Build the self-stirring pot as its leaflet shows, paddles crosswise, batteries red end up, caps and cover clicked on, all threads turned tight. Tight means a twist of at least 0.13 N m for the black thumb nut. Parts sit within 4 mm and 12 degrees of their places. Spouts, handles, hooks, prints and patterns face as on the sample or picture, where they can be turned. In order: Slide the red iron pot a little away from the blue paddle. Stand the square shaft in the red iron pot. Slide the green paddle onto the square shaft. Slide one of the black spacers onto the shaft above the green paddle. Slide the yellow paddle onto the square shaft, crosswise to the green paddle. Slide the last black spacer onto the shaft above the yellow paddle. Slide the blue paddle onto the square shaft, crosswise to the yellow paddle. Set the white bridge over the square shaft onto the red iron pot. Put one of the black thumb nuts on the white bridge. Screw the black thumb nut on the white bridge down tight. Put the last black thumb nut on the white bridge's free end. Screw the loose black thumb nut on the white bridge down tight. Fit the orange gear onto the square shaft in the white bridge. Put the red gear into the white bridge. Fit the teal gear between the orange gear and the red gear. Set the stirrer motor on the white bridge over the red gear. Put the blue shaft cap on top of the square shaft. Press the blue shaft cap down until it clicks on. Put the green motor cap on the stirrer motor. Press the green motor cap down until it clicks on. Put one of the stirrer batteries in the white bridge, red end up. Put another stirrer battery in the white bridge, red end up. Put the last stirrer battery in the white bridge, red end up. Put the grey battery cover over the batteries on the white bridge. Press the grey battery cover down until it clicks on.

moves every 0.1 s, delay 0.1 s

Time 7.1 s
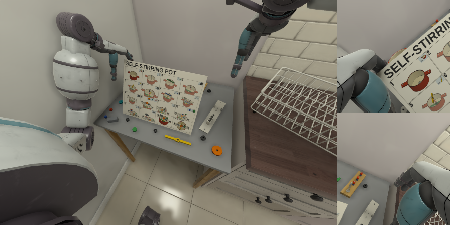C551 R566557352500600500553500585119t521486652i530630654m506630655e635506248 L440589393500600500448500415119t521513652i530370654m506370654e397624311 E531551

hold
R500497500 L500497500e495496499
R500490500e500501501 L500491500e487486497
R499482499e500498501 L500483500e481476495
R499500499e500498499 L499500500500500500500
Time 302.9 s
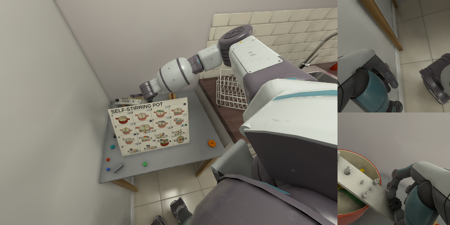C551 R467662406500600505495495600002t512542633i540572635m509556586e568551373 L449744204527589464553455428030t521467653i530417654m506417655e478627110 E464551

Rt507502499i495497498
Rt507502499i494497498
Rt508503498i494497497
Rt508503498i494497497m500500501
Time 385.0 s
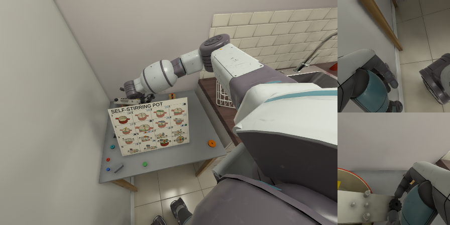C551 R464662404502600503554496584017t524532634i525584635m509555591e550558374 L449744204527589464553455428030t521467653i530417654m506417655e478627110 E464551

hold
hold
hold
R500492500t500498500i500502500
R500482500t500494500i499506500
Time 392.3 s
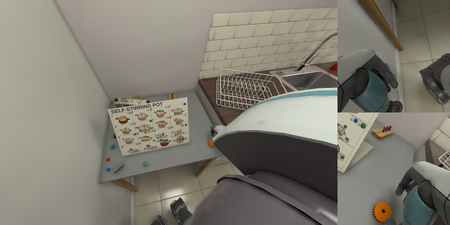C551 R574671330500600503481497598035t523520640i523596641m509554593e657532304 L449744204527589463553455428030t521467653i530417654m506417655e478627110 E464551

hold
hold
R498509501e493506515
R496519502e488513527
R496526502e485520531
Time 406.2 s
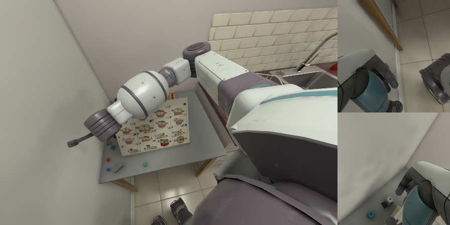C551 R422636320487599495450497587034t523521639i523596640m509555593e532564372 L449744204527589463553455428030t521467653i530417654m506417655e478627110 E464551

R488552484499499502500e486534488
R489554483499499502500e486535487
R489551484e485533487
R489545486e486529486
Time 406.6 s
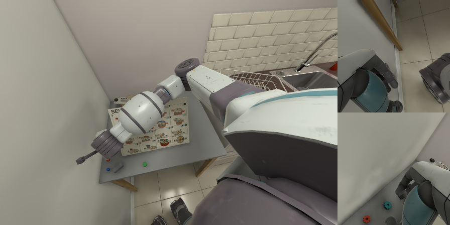C551 R417659313485599494449497586034t523521639i523596640m509555593e525579367 L449744204527589463553455428030t521467653i530417654m506417655e478627110 E464551

R491537489e489524488
R494526492e493516491
R498515496e497509495
hold
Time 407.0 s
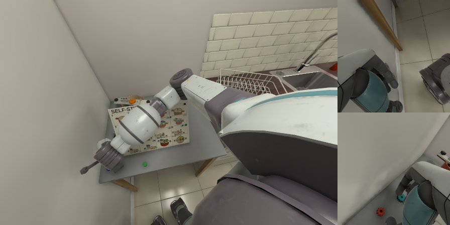C551 R414673309485599494449497586034t523521639i523596640m509555593e520589362 L449744204527589464553455428030t521467653i530417654m506417655e478627110 E464551

hold
hold
R498502499t500500499i500499499
R497505499t500504495i501496495
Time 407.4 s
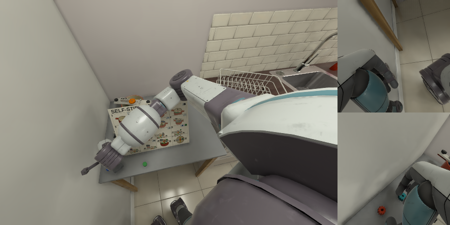C551 R413673309484599494449497586034t523521639i523596640m509555593e520590362 L449745204527589464553455428030t521467653i530417654m506417655e478627110 E464551

R497508498t501507495i502493495
R496509498t501509497i502491497
R496511497t500509498i501491499
R495513498t500506499i500495500
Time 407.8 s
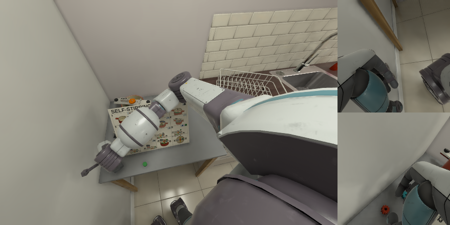C551 R412677308484599494449497586021t524529634i525587635m509555593e519592360 L449745204527589463553455428030t521467653i530417654m506417655e478627110 E464551

R496513498t500500501i500499500e495506496
R496512498t501496500i501496499m500500499e495504497
R497509499t500497500i500498500m499500500
R498508499t500502499i500499500
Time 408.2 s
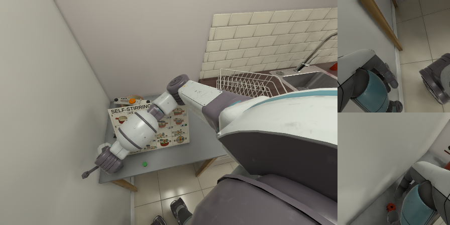C551 R410682307484599494449497586018t524530634i526582635m509555592e517594359 L449744204527589463553455428030t521467653i530417654m506417655e478627110 E464551

R499506499t500502499i500499500
R499505499t500504499i500497499m501500498
R499504500t500502500i500501500m501500500
R500504500
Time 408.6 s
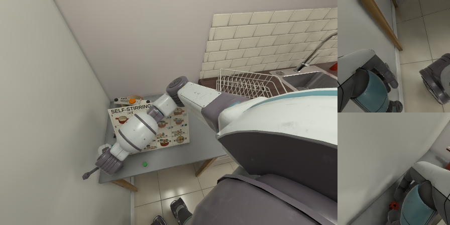C551 R410684307484599494449497586014t524533633i526580635m509555591e516596358 L449744204527589464553455428030t521467653i530417654m506417655e478627110 E464551

hold
hold
hold
Rt499503500i500497500
Rt500504500i501495500
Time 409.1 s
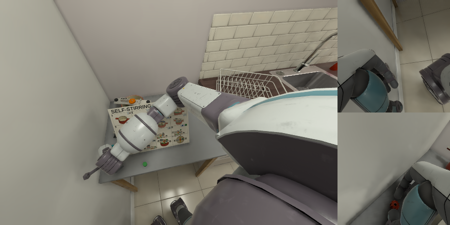C551 R410685307484599494449497586014t524534633i526582635m509555592e516596357 L449744204527589464553455428030t521467653i530417654m506417655e478627110 E464551

Rt500504500
Ri500495500
Rt500502500i500496500
Ri500496500
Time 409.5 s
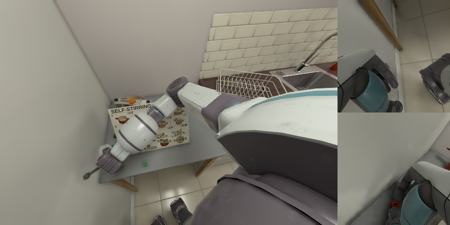C551 R410685307484599494449497586006t524539633i526576635m509555592e516596357 L449744204527589464553455428030t521467653i530417654m506417655e478627110 E464551

Rt500499500i500498500
Rt500500499i500498499
Rt501504498i501497498m500500496
Rt501506497i501495497
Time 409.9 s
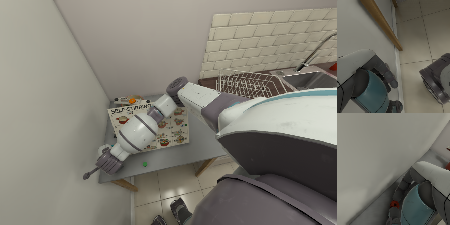C551 R410685307484599494449497586006t524538633i527574635m509555592e516596357 L449744204527589464553455428030t521467653i530417654m506417655e478627110 E464551

R500496501m500500496
R501488502t500506498i501494498m500500496
R504477506t500506499m500500496e505485509
R507466510m500500496e509477514
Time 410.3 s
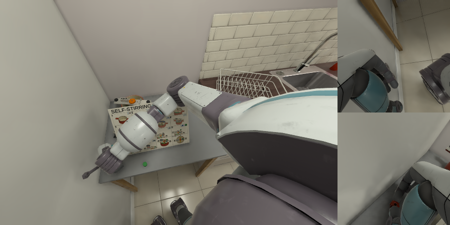C551 R410682307484599494449497586003t525540632i527573634m509555586e517596358 L449744204527589464553455428030t521467653i530417654m506417655e478627110 E464551

R510456513t501506498i501494498m500500496e513472517
R512451515500500500500t501507498m500500496e517469518
R513448516e519467517
R512447517i501493497m500501497e520466516
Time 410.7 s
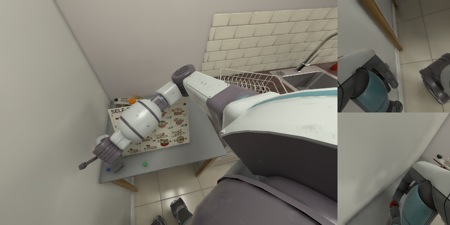C551 R414663313483598495449496586003t524541633i527573635m509555581e522585364 L449744204527589464553455428030t521467653i530417654m506417655e478627110 E464551

R512447517e520465515
R512447516e520465513
R513447517e521465512
R513447517e522465510
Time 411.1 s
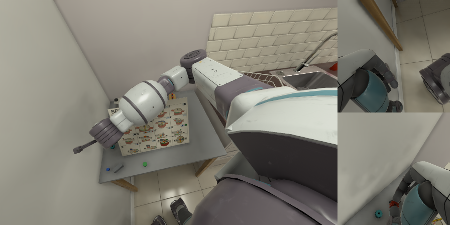C551 R420641320483598494449496586003t525541633i527573635m509556579e530571370 L449745204527589464553455428030t521467653i530417654m506417655e478627110 E464551

R515450520e526466509
R516451524e532466508
R520459530e540470506
R524466537e548474503
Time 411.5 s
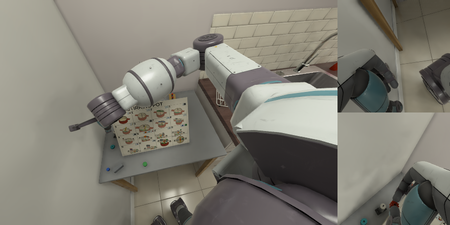C551 R426621328483598494449496586003t525541633i527573635m509556579e542557374 L449744204527589464553455428030t521467653i530417654m506417655e478627110 E464551

R528473542500501500500e552479500
R529480544500505500500e550484497
R528486543500510500500e541490496
R525488541500515500500e530493496
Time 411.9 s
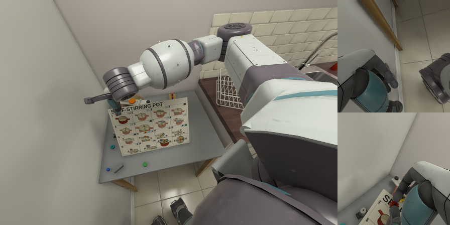C551 R438610345483598495453496588003t525541633i527573635m509556579e562548374 L449744204527589464553455428030t521467653i530417654m506417655e478627110 E464551

R523495536500518499500e519497497
R520495532500519499500e512497498
R518495529501519499500e507497499
R517497527501519499500e503499499
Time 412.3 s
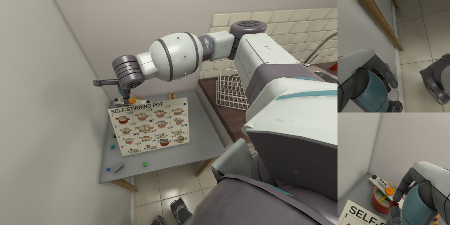C551 R447607360482598499476497597003t525541633i527573635m509556579e572546372 L449744204527589464553455428030t521467653i530417654m506417655e478627110 E464551

R516497526501519499500e501499500
R514500526500519500500e499500500
R511506526500519499500e496503502
R509509525501519499500e491505502
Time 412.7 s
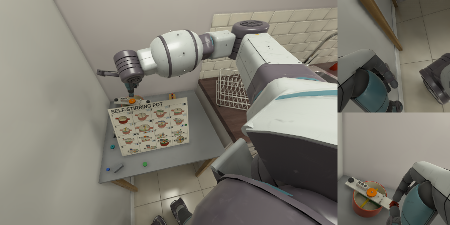C551 R454607372483598503503497600003t525541633i527573635m509556579e574545372 L449744204527589463553455428030t521467653i530417654m506417655e478627110 E464551

R506513523501519499500e487507502
R503518521500519499500e484510503
R500520520500519500500e480511503
R499523518501519500500
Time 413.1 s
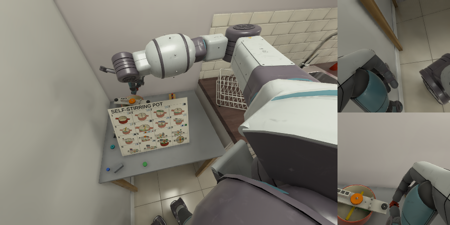C551 R457612381485599508530497595003t525541633i527573635m509556579e570548373 L449744204527589463553455428030t521467653i530417654m506417655e478627110 E464551

R497523517501519500500
R496525516500519499500
R495527514500519499500
R493528513501518499500e472516500
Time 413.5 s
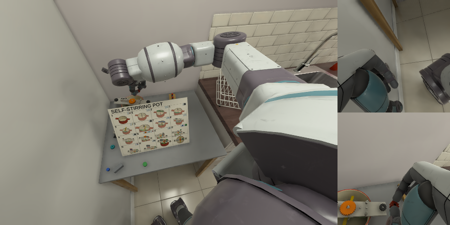C551 R456622388488599511555497584003t525541633i527573635m509556579e561554374 L449744204527589463553455428030t521467653i530417654m506417655e478627110 E464551

R492530513501518500500e472516499
R492531514500519500500
R492535516500519500500
R491538518500519500500
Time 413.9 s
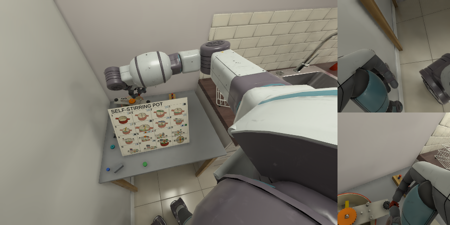C551 R453635394491599514575497566003t525541633i527573635m509556579e549562373 L449744204527589463553455428030t521467653i530417654m506417655e478627110 E464551

R489541519501516500500e471523494
R489542518501510500500e474519494
R491536516501505500500
R494525512
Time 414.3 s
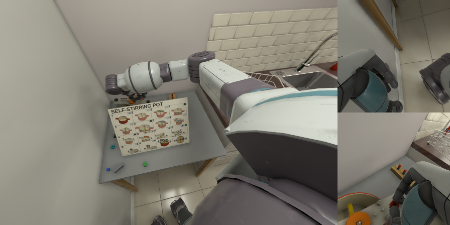C551 R449652402495599516587496550003t525541633i527573635m509556579e538572371 L449744204527589463553455428030t521467653i530417654m506417655e478627110 E464551

R497515507
hold
hold
hold
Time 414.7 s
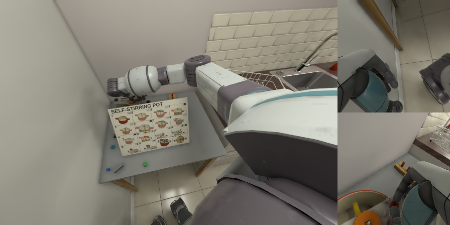C551 R448657405495599516587496549003t525541633i527573635m509556579e534575369 L449744204527589464553455428030t521467653i530417654m506417655e478627110 E464551

R500501500
R501503501
R502505501
R503505500
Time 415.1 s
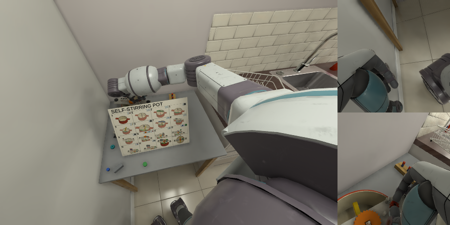C551 R448658405495599516587496549003t525541633i527573635m509556579e535576369 L449744204527589464553455428030t521467653i530417654m506417655e478627110 E464551

R502505500
R501505500
R501506500499500500500
R500506500
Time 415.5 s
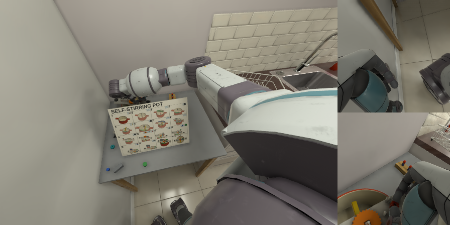C551 R449660405495599516587497550003t525541633i527572635m509556579e535577369 L449744204527589464553455428030t521467653i530417654m506417655e478627110 E464551

R500505500
R500505500
R500504500
hold
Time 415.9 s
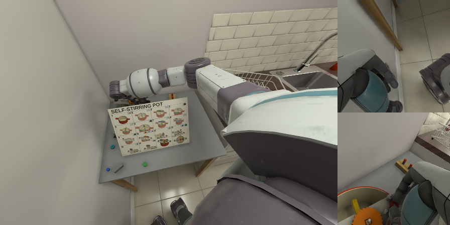C551 R449662405495599516587497550003t525541633i527572635m509556579e535578369 L449744204527589464553455428030t521467653i530417654m506417655e478627110 E464551

hold
Rt500503499i500496498
R500501500t499500500i500499500
Rt500499500i500501500
hold
Rt500499500i500501500
Rt500499500i500501500
Rt500495501i499505500m500500501
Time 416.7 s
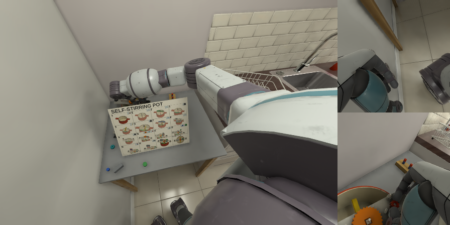C551 R449662405495599516587497550006t525539633i527574635m509556579e535578369 L449744204527589464553455428030t521467653i530417654m506417655e478627110 E464551

R500498500t500498500m500499503
R500491500t500494500i499506499m500499505e501493502
R500482501t500493500i499506500m500500507e503488504
R500468501i499506500m500500508e505483505
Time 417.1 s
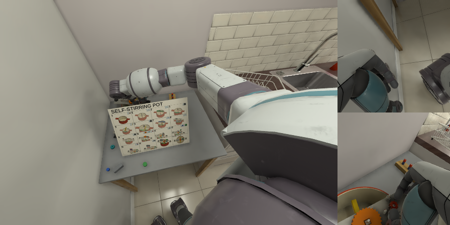C551 R449660404495599516587497550014t524534633i526580635m509555583e535577369 L449744204527589464553455428030t521467653i530417654m506417655e478627110 E464551

R501461500500498500500t500498500m500500507e508481506
R500455500499491499500t500501500m500499505e513475507
R501458500498485498500e517474507
R500461500498482498500m500500502e518474506
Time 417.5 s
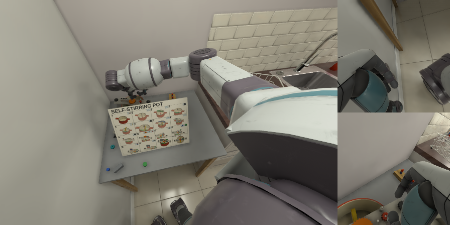C551 R449644405494599515582497557019t524531633i525585635m509554591e539569372 L449744204527589464553455428030t521467653i530417654m506417655e478627110 E464551

R500466500498481498500e519476505
R499470498498481498500e517479504
R498473495498482498500e516481503
R496475492498482498500e514483503
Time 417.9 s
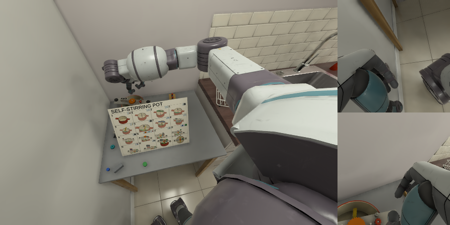C551 R448630404494599510564496577018t524531633i525585635m509554593e546559374 L449744204527589464553455428030t521467653i530417654m506417655e478627110 E464551

R495477489498481498500e513484502
R495481486498481498500e511486501
R494482485499482498500
R493486483499482498500
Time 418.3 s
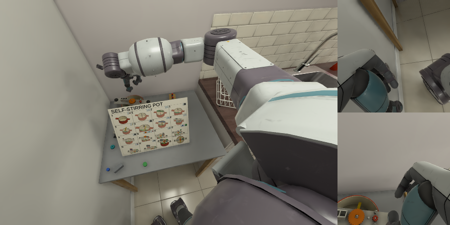C551 R446621399495600506541497591018t524531633i525585635m509554593e551552374 L449744204527589464553455428030t521467653i530417654m506417655e478627110 E464551

R492488482499481497500
R492488481499481498500
R492490480499482498500e506490500
R492492480499482498500e505491500
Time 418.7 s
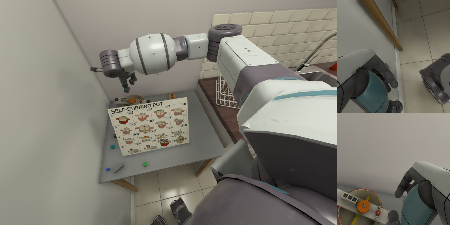C551 R443616391497600504515496599018t524531633i525585635m509554593e554549375 L449744204527589464553455428030t521467653i530417654m506417655e478627110 E464551

R491492479499481498500e504491500
R491494479500481497500
R491494478500482497500
R491494477500482498500
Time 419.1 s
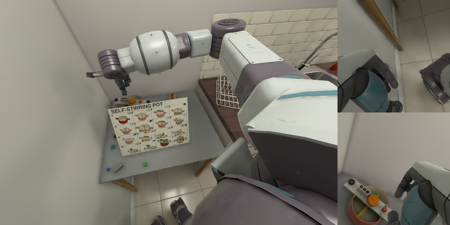C551 R439613382500600504488496599018t524531633i525585635m509554593e555545375 L449744204527589463553455428030t521467653i530417654m506417655e478627110 E464551

R491495477500482498500
R491495476500481498500
R490495474501481498500e498492500
R489494472501482498500
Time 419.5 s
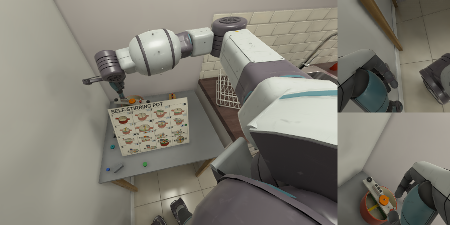C551 R436611373503600505462497593018t524531633i525585635m509554593e556544375 L449744204527589464553455428030t521467653i530417654m506417655e478627110 E464551

R487493470501482498500
R486492466501481498500
R484492461501483498500e485493501
R482492455500489499500e472493500
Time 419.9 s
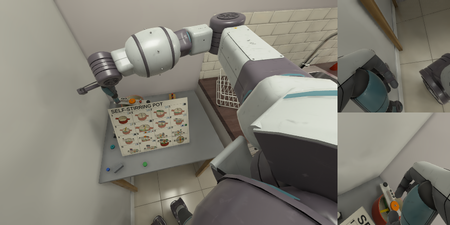C551 R430608359505600508439496579018t524531633i525585635m509554593e553541375 L449744204527589463553455428030t521467653i530417654m506417655e478627110 E464551

R480497450e461497499
R479511452e456507498
R480526458e457516496
R484541469e464525495
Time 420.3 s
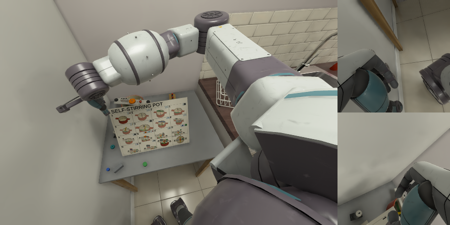C551 R422609340505600508434497575018t524531633i525585635m509554593e539540375 L449744204527589463553455428030t521467653i530417654m506417655e478627110 E464551

R488549479e473529495
R492556487e480533495
R493556491e485534495
R494556494e488534494
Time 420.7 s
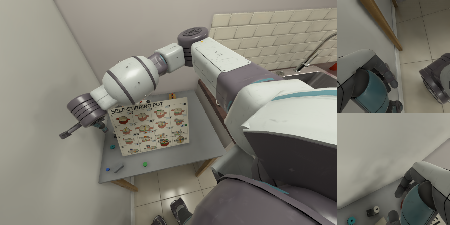C551 R417630332505600508434497575018t524531633i525585635m509554593e526551372 L449744204527589463553455428030t521467653i530417654m506417655e478627110 E464551

R493556494e489534492
R494557494e489534491
R494556493e489533490
R495553494e490532490
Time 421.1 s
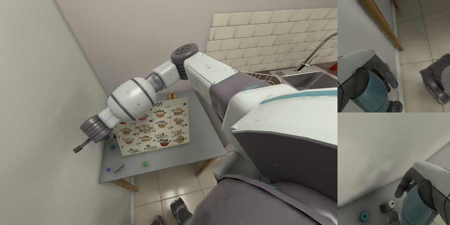C551 R414653329505600508434497575018t524531633i525585635m509554593e520565370 L449744204527589464553455428030t521467653i530417654m506417655e478627110 E464551

R494545495e491527490
R496534496
R498523498
R499511499
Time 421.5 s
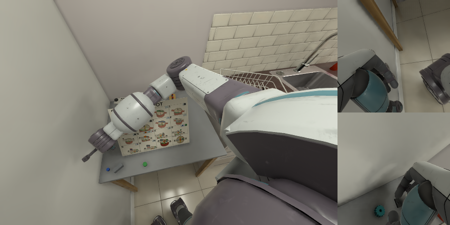C551 R412670327505600508434497575018t524531633i525585635m509554593e517577366 L449744204527589464553455428030t521467653i530417654m506417655e478627110 E464551

hold
hold
hold
R499509500
R497518500e495509496
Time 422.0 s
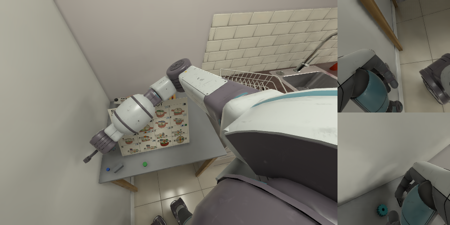C551 R412672327505600508434497575018t524531633i525585635m509554593e516579365 L449744204527589464553455428030t521467653i530417654m506417655e478627110 E464551

R497525499e494513494
R497525500e495513494
R499521500
R500514501
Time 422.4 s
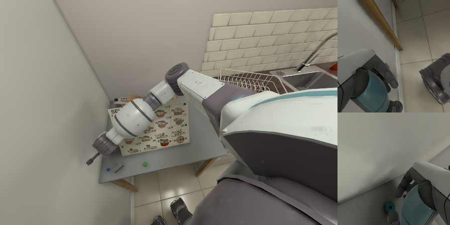C551 R411681327505600508434497575018t524531633i525585635m509554593e515583363 L449744204527589464553455428030t521467653i530417654m506417655e478627110 E464551

R500505500
hold
hold
hold
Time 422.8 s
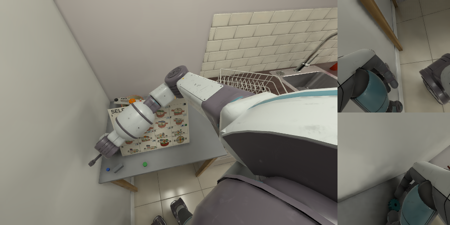C551 R411684327505600508434497575018t524531633i525585635m509554593e514585362 L449744204527589464553455428030t521467653i530417654m506417655e478627110 E464551

Rt500502500i500498500
Rt500505500i501495500
hold
Ri501495500
Ri500495500
